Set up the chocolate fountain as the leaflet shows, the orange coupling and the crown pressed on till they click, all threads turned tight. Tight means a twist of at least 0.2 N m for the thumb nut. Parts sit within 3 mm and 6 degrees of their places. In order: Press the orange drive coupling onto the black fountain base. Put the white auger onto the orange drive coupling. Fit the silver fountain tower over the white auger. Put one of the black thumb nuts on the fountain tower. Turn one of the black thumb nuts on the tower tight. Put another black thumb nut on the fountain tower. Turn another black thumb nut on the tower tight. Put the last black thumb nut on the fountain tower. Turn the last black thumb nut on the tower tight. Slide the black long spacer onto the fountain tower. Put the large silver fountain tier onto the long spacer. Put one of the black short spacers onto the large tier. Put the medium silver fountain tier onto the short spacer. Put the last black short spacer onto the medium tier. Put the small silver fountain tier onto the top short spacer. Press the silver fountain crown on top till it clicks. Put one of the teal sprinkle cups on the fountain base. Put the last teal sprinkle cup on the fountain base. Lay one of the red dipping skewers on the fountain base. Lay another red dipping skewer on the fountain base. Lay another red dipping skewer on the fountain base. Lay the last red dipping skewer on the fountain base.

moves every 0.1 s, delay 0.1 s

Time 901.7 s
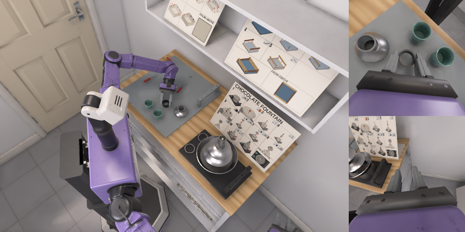C558 R609771299539553575589500454031e504740249 L488820471487576436402500519043e416753494

L537446452499492500500
L541446447499491500500
L543447445499490499500
Re501500500 L543448443499490499500e533495501
L543449442499490499500
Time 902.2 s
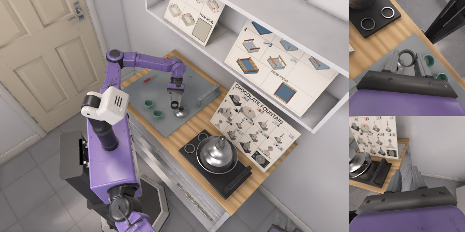C558 R609771299539553575589500454031e504740249 L504798451495576435400500508043e425750495

L543450441499491500500
L544451441499491500500
L545451441499491499500
L545452441499490499500
L545452441499490499500e555485482
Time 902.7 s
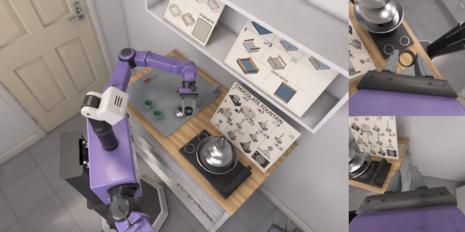C558 R609771299539553575589500454031e504740249 L520780429502576435400499496043e441747494

L545453440499490499500e557483476
L545455439499490499500e558482470
L546457437499490499500
L546460436499490499500
L544464437499489499500
